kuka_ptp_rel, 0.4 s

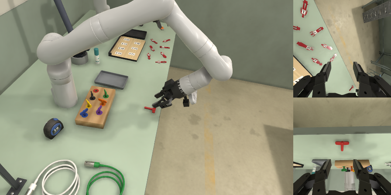R joints 9 62 20 65 -16 98 6, 480 -308 75, -66 7 -74, -10 -99 0, 56. L joints 15 7 -6 131 -1 10 99, 459 180 210, 49 -19 -85, 74 -42 53, 56. Camera 442 -947 717, -2 71 -71, 99 11 9

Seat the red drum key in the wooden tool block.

R: PTP_REL {A1 -0.14, A2 1.62, A3 -0.34, A4 0.08, A5 -0.27, A6 -1.71, A7 0.06}
